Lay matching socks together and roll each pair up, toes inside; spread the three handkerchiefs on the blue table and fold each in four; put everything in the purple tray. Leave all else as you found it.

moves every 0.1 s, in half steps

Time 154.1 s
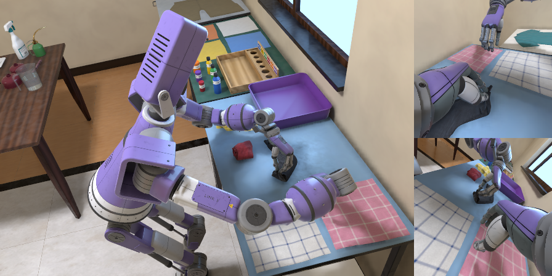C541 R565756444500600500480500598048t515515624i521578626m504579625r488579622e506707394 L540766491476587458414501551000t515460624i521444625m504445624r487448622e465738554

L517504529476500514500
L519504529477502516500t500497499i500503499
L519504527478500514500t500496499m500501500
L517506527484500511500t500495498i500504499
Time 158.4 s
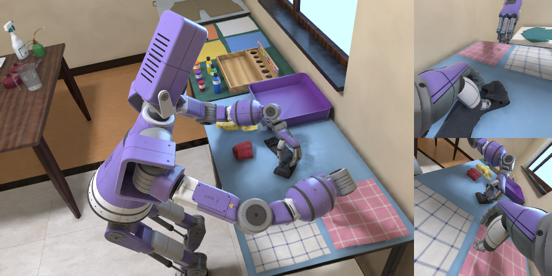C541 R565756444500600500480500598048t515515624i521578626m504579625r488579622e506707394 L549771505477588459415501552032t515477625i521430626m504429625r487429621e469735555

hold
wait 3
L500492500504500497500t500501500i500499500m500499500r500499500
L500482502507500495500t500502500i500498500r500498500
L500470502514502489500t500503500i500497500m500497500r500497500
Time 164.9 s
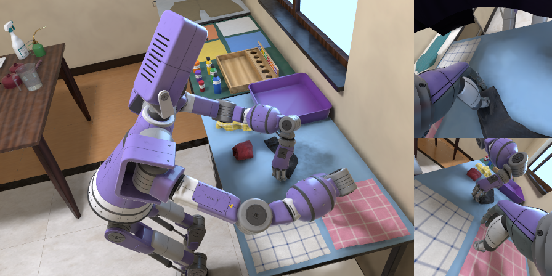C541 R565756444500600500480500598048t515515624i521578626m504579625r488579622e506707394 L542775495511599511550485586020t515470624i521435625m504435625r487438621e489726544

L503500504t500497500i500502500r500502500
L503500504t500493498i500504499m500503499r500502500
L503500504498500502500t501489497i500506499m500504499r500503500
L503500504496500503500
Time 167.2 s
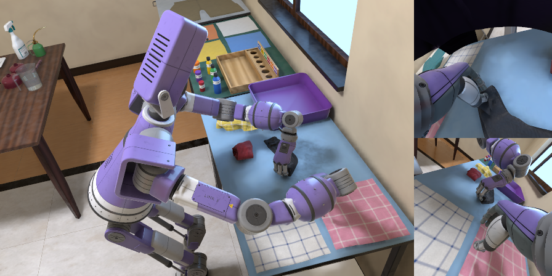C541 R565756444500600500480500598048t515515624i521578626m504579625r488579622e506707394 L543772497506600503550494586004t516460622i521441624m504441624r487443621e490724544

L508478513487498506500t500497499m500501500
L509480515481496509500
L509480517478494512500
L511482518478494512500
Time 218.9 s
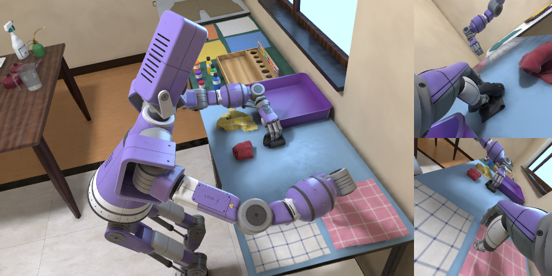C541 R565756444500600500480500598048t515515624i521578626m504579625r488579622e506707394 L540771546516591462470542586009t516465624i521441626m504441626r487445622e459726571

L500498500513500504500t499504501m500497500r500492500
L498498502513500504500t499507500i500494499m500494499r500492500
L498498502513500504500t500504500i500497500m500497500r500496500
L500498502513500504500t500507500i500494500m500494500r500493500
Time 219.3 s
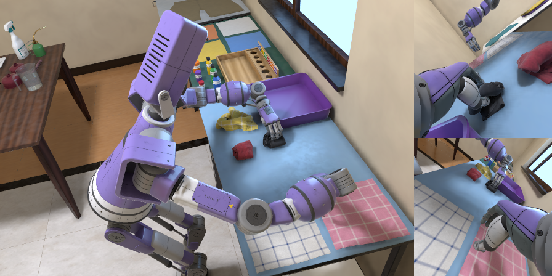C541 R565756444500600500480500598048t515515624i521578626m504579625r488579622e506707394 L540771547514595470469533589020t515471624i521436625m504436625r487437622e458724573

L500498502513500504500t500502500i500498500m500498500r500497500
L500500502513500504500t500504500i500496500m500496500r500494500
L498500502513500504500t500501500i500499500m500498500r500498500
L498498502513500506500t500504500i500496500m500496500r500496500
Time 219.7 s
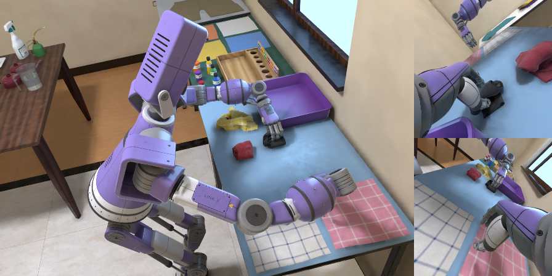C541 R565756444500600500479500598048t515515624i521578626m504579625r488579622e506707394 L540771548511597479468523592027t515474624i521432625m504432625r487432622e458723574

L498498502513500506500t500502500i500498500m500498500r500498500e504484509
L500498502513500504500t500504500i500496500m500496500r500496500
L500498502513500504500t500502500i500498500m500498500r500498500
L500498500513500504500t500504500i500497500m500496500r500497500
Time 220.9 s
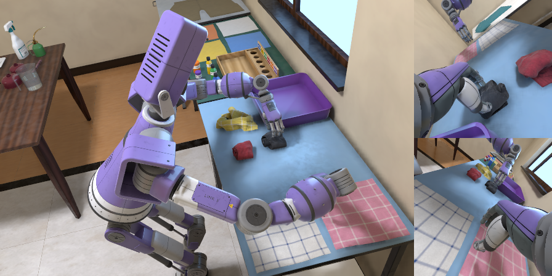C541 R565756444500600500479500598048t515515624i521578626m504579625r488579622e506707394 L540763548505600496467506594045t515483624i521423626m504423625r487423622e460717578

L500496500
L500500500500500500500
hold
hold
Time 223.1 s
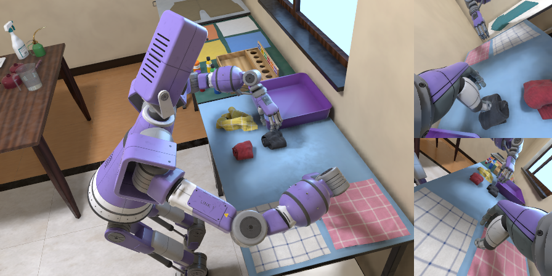C541 R558751441500600500480500598037t515522624i521573625m504575625r488576622e502708384 L535750540504600494443507582039t515480624i521426625m504425625r487424622e451710584

R486490492500506500500t500497500i500501500 L488490455500470502500i500501500
R487490494500506500500t500498500r500499500 L487492451501470504500t500501500m500501500
R487490494500506500500 L489492447503470504500
R487492496500506500500t499500500r500499500 L488494443503470504500m499500500
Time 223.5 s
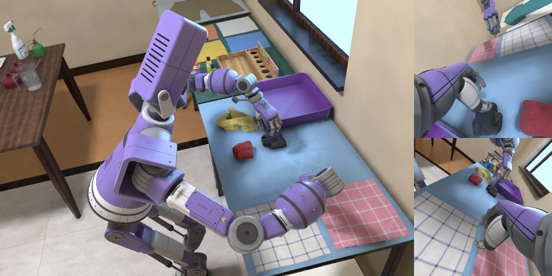C541 R555749439500600500484500599039t515520624i521574625m504574625r488575622e499708380 L533748531503600496427505568039t515480624i521427625m504426625r487426622e450710584

R491494495500506500500t500505500i500497500m500499500 L488494441502470502500t500499500m500501500
R491494495500506502500t500501500i500499500r500499500 L484496436501468504500i500501500m501500500r500501500
R493496495500506502500t500503500i500499500m500499500 L486496433501470504500t500495500i500503500m500501500
R493496497500506500500t500499500i500501500r500499500 L487496429503470504500t500499500i500501500
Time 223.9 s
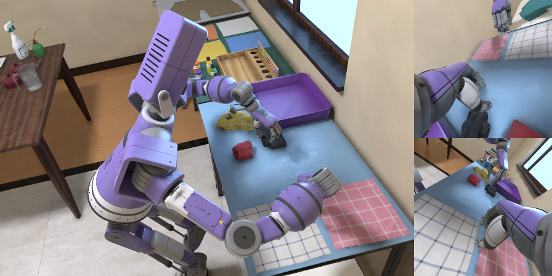C541 R553748438500600500489500599035t515523624i521572625m504573625r488574622e498708377 L530747518502600498414502551037t515479624i521428625m504427625r487426622e454716580

R496496499500506500500t500499500i500500501m500499500 L487498429502470502500m500501500r500501500
L487498429502472502500t500501500m500501500
R498498498500504500500i500499500 L490498445500478502500
L493498463500486502500
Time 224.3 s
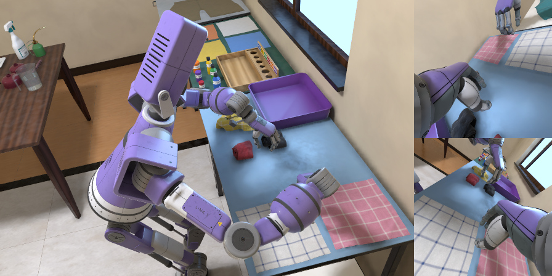C541 R553747438500600500492500600036t515522624i521572626m504572625r488573622e497708376 L528746504501600500406501534036t515479624i521428626m504428625r487427622e463725570

L497500482
hold
hold
hold
B500501500
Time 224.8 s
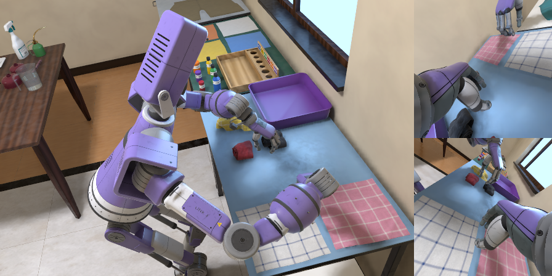C541 R552747438500600500492500600035t515522624i521572625m504572625r488573622e496708376 L527746502500600500405500531036t515479624i521428626m504428625r487427622e465727568

B499503501
B499506502
B498510502
B497514503
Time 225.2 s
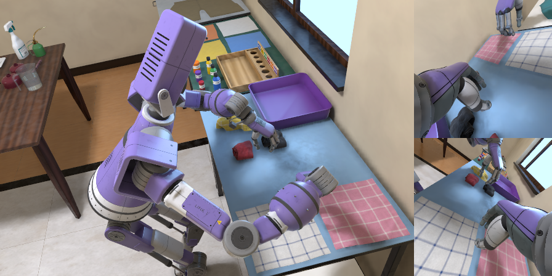C541 R552747440500600500492500600035t515522624i521572625m504572625r488573622e496708378 L527746504500600500405500531036t515479624i521428626m504428625r487427622e464727570

B496517504
B495520505
B495523506
B494527507
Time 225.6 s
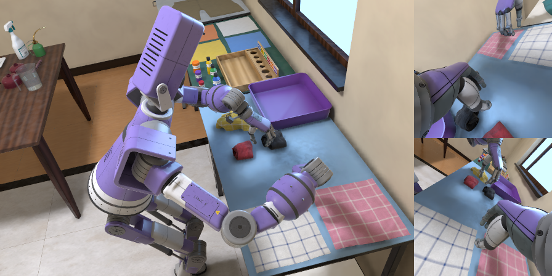C541 R550747450500600500491500600035t515522624i521572625m504572625r488573622e495708387 L524746514500600500404500529036t515479624i521428626m504428625r487427622e460727579

B494529507
B493531507
B493533508
B492535509
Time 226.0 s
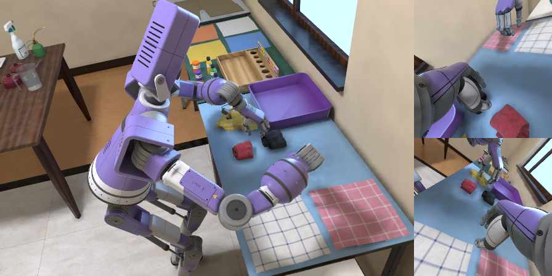C541 R547747466500600500489500599035t515522624i521572625m504572625r488573622e494708401 L520746529500600500404500527036t515479624i521428626m504428625r487427622e455727592

B492537509
L498500502 B491538509
B491540509
B491541510
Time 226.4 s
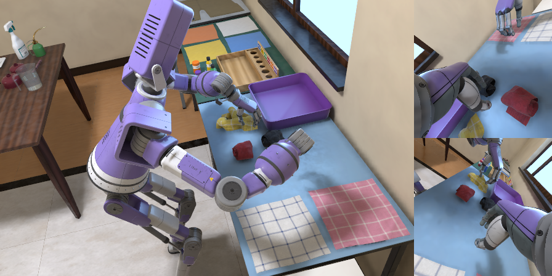C541 R543748485500600500486500599035t515522624i521572625m504572625r488573622e491708419 L514746547500600500403500525036t515479624i521428626m504428625r487427622e447727609

B491541510
B491541510
B490541510
R500500500 B491541510
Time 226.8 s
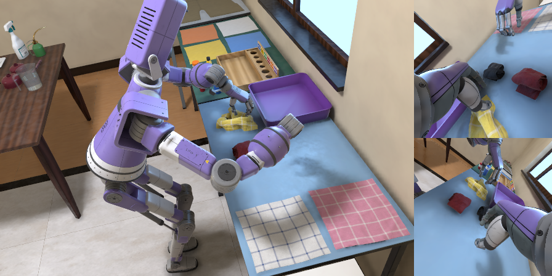C541 R538747505500600500483500599035t515522624i521572625m504572625r488573622e488708438 L507746567500600500402500522036t515479624i521428626m504428625r487427622e438727626

B491541510
B491540510
B491538510
B492536509
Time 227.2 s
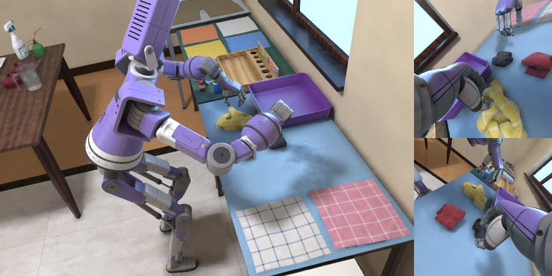C541 R532747525500600500480500598035t515522624i521572625m504572625r488573622e484708456 L499746586500600500402500519036t515479624i521428626m504428625r487427622e429727643

B492535508
B493532507
B493530507
B494527507
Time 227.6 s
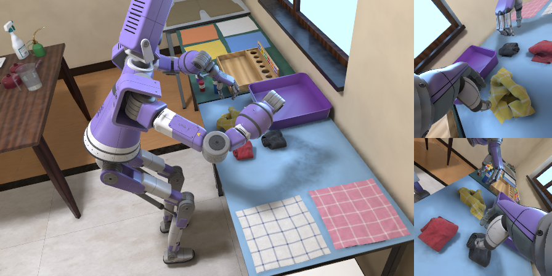C541 R528747539500600500478500598035t515522624i521572625m504572625r488573622e481708471 L494746599500600500402500517036t515479624i521428626m504428625r487427622e422727656

B495525507
B496521505
B496518504
B496515504
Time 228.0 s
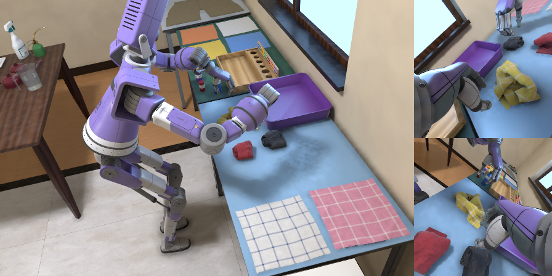C541 R524748552500600500477500597035t515522624i521572625m504572625r488573622e479708481 L489746611500600500401500516036t515479624i521428626m504428625r487427622e417727666

B497512503
B498509502
hold
hold
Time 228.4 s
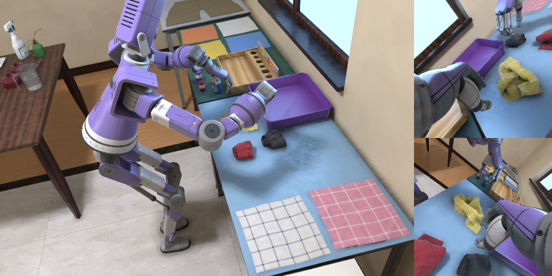C541 R522747556500600500476500597035t515522624i521572625m504572625r488573622e477708486 L486746615500600500401500515036t515479624i521428626m504428625r487427622e414727669

hold
hold
hold
R499502504 L499502494500496500500
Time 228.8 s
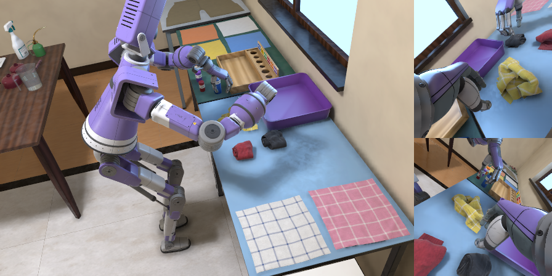C541 R522747556500600500476500597035t515522624i521572625m504572625r488573622e477708485 L487746615500600500401500515036t515479624i521428626m504428625r487427622e414727669

R497504509502498498500 L495504485502492500500
R495510515501496496500 L493508471504486499500
R493514519501494496500r500499500 L491512461506480501500
R492518524503494495500 L490516455506476501500
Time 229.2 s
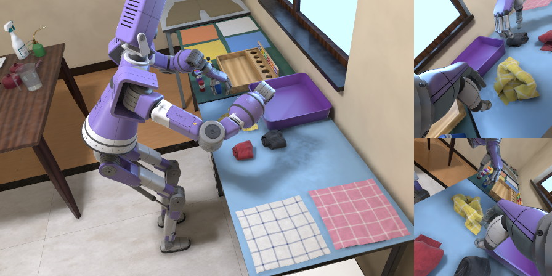C541 R521749559502600501474500596035t515522624i521572625m504572625r488573622e477709486 L485748610500600502400500506036t515479624i521428626m504428625r487427622e418731664

R494518525503494493500 L490518453506474501500
R494520525503494493500 L488520455508474501500
R494522525503494493500 L488522455508474501500
R496524523503494493500 L491524459508474499500
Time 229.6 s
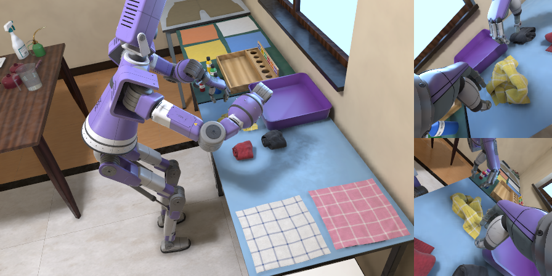C541 R520753564506600503469499595035t515522624i521572625m504572625r488572622e477712489 L483752601499600507401500487036t515479624i521428626m504428625r487427622e424737652

R496524523503494493500 L492524457506476499500e530512452
R498524521503494495500 L492522457504478499500e572456495
R499522516503494495500 L493520463504480501500e608400527
R501520516501496496500 L494522477507478503500e614378522
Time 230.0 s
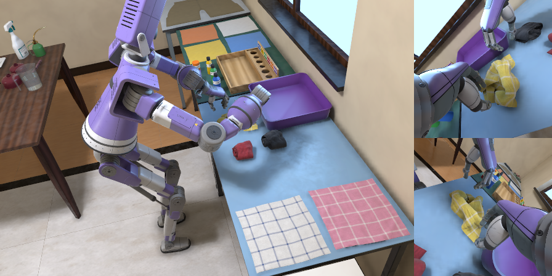C541 R520758568510599505465498594035t515522624i521572625m504572625r488572622e477715491 L481757592498599511404501471036t515479624i521428626m504428625r487427622e438730649

R500524520501496496500 L494526477505476503500e602388492
R500528522501496496500 L493530473504474501500e583416465
R502530522502498498500 L494532467502476502500e560450451
R504532522 L494534467500476502500e540478448
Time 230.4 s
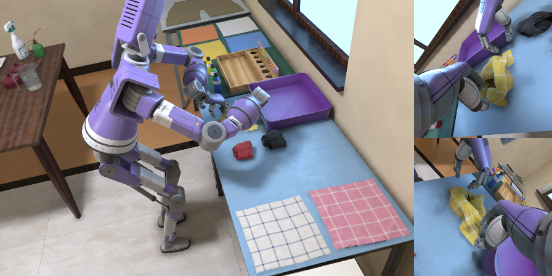C541 R520764573512599507463498593035t515522624i521572625m504572625r488572622e477717495 L480763586496599514411502455036t515479624i521428626m504428625r487427622e455713644

R503536518 L495538474498478500500e519502456
R502538514 L497540484500482500500e509508468
R501538506 L499542492e505502483
R500536502 L499540496e505496491
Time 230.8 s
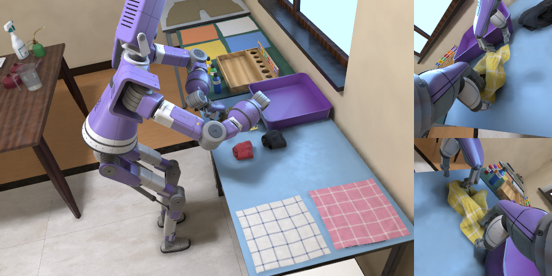C541 R520771576512599507463498593035t515522624i521572625m504572625r488572622e476720499 L479771583494599513417502444036t515479624i521428625m504428625r487427622e458713637

R500528498 L500530500e502498498
R500516498 L500518500e500502500
hold
L500502500
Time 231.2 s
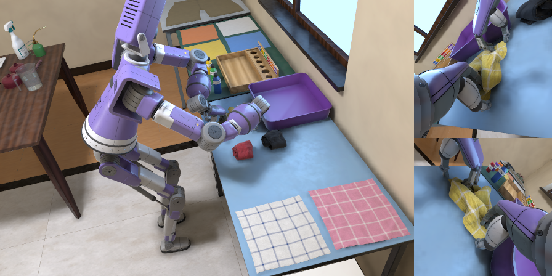C541 R520775575512599507463498593035t515522624i521572625m504572625r488572622e475721500 L479775583494599513417502445036t515479624i521428625m504428625r487427622e459713636

hold
R500500500
R500502502
R500506502 L500506500
R500508500 L500508502
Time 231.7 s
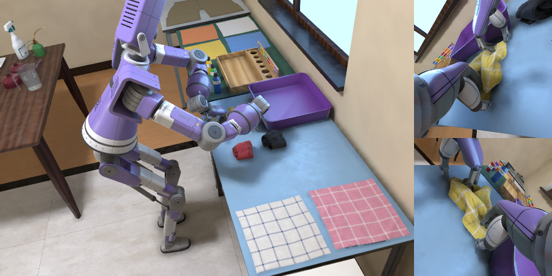C541 R521776576512599507463498593035t515522624i521572625m504572625r488572622e475721500 L480776583494599513417502445036t515479624i521428625m504428625r487427622e459713636

R500506500 L500508502
R502506500 L498508500
hold
Rr500497500 L498506500t500499500r500504500
R500504500t500504500i500498500m500499500r500495500 Lt500495500i500503500m500501500r500506500
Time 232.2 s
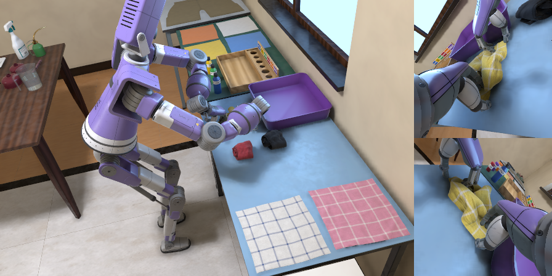C541 R521776576512599507463498593035t515522624i521572625m504572625r488572622e475721500 L479776583494599513417502445035t515478624i521428625m504428625r487428622e458713636

Rt501509499i500496500m500498500 L500506502t501491498i500505499m500503499
Rt501512498i500494499m500497499 Lt501488498i500507499
Rt501510498i500493499m500496499r500498500 L500504502t501493498i500505499m500503499r500502500
R502506498t500507499i500493499m500496500r500497500 Lt500494499i500505500m500503500r500502500
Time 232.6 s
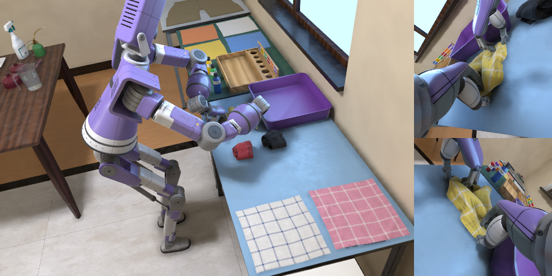C541 R521776576512599507463498593021t516532623i521567625m504569624r488567622e475721500 L480776583494599513417502445021t516468623i521433624m504431624r487433622e458713636

Rt500504499m500497500 Lt500496499m500503500r500502500
Rt500503500i500496500m500497500r500497500 L498504500i500503499r500502500
Rt500503499i500496499m500497499r500497500 Lt500497499i500504499m500503500r500503500
Rm500497500r500497500 L500506500t500497500
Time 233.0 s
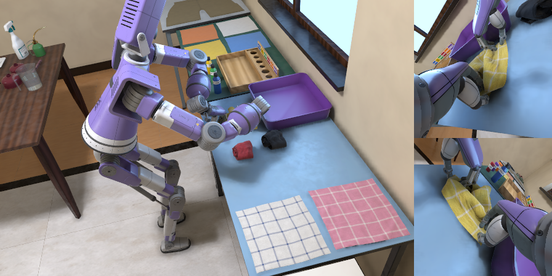C541 R521776576512599507463498593013t516536622i521563624m504565624r488563622e475721500 L479776583494599513417502445014t516464622i521437624m504434624r487436622e458713636

R500500500500500500500t500503500i500496500m500497500r500497500 L500500500
Ri500498500 Li500502500m500501500r500502500
Rt500502500i500498500r500498500 Lt500498500i500502500m500502500r500502500
Rt500503500i500497500m500498500r500497500 Lt500498500i500502500
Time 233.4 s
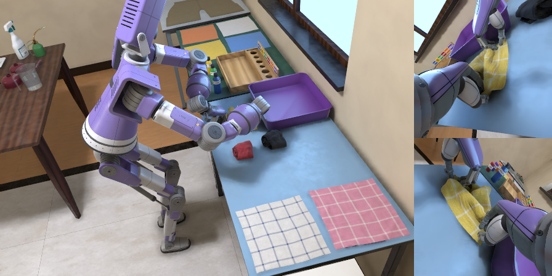C541 R521776576512599507463498593007t516539622i521560624m504562624r488561622e475721500 L479776583494599513417502445010t516462622i521439624m504436624r487439622e458713636

Ri500497500m500498500 Lt500497499i500503500m500502500r500502500
Rt499489503i500506502m500503501r500506500 Lt500499500i500502500r500502500
Ri500508501 Lt500501500i500501500r500502500
Rt499489502 Lt500503501i500500501
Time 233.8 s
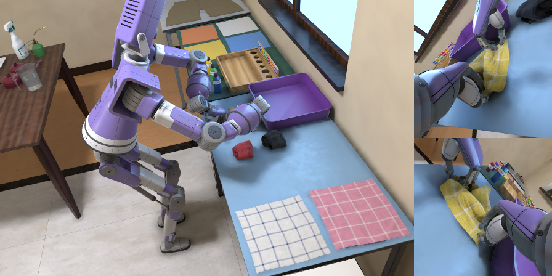C541 R521776576512599507463498593010t516536623i521560625m504563625r488561622e475721500 L479776583494599513417502445007t516461622i521440624m504438624r487441622e458713636

Ri500505500 Lt500504502i500499501m500500501r500501500
Rt500496500
Rt500496500i500500501 Lt500503501r500501500
Ri500499500 Lt500501500m500501500r500502500
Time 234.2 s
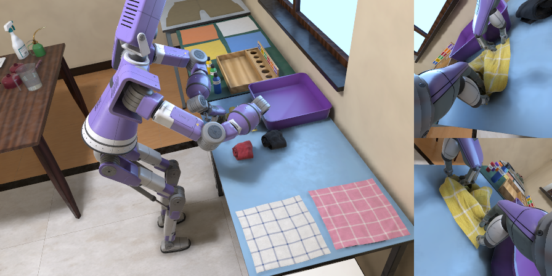C541 R521776576512599507463498593021t515529624i521566625m504565625r488566622e475721500 L479776583494599513417502445011t516466624i521440625m504438625r487442622e458713636

Ri500499500
Rt500500501
hold
Lt500497500i500501500m500501500
R500500500 Lt500493498i500503499m500502499
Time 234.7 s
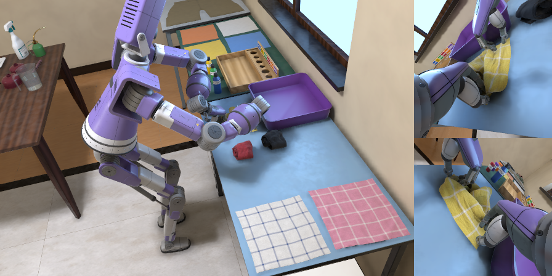C541 R521776576512599507463498593022t515528625i521565625m504565625r488566622e475721500 L479776583494599513417502445010t516465624i521441625m504439625r487444622e458713636

R500496500t500497499i500503500m500503500r500503500 Lt500490497i500505499m500503499
R502492500t500496499 Lr500501500
R500490500500498502500t500496499i500504500m500504500r500504500 L500500500
R498494500501494504500t500494500i500506500m500506500r500506500 Lm500501500
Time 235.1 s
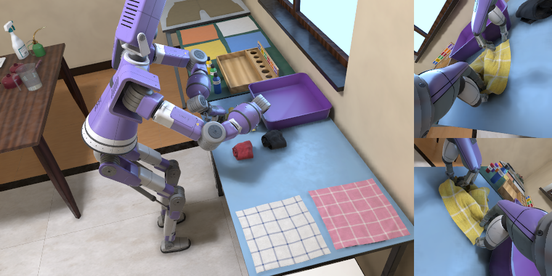C541 R521775576512599507463498593028t515525624i521568625m504568625r488569622e476721500 L479776583494599513417502445003t515460622i521443624m504441624r487444622e458713636

R494498503501492506500 Lt501495499i500503499
R492500501501492508500 Lm500501500
R492500501501492508500 Li500504499r500501500
R494500501501494506500 Lm500502500
